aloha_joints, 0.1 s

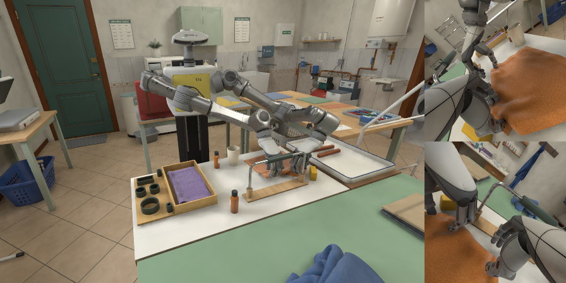R joints 94 -5 -98 64 57 -64 96, 652 286 838, 0 0 -100, 99 12 0, 40, tips 14 21 134, 25 78 135, 6 78 135, -12 78 131. L joints 33 52 -11 83 88 -90 -58, 638 427 823, 0 0 -100, -26 96 0, 38, tips 14 -24 134, 25 -78 135, 7 -78 135, -11 -78 131. Torso joints 661. Base. Camera 1399 -105 1344, -90 15 -41, 18 98 -3
[0.577, 0.903, -0.184, 1.446, 1.533, -1.573, -1.016, 0.37, 0.014, -0.024, 0.134, 0.025, -0.078, 0.135, 0.007, -0.078, 0.135, -0.011, -0.078, 0.131, 1.636, -0.094, -1.711, 1.108, 1.001, -1.116, 1.676, 0.39, 0.014, 0.021, 0.134, 0.025, 0.078, 0.135, 0.006, 0.078, 0.135, -0.012, 0.078, 0.131, 0.661, 0.000, 0.000, 0.000]

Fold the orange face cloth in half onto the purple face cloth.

[0.576, 0.904, -0.183, 1.449, 1.533, -1.573, -1.016, 0.37, 0.014, -0.023, 0.134, 0.025, -0.077, 0.135, 0.007, -0.078, 0.135, -0.011, -0.078, 0.131, 1.668, -0.055, -1.677, 1.206, 0.999, -1.137, 1.664, 0.36, 0.014, 0.023, 0.134, 0.025, 0.078, 0.135, 0.006, 0.078, 0.135, -0.011, 0.079, 0.131, 0.660, 0.000, 0.000, 0.000]
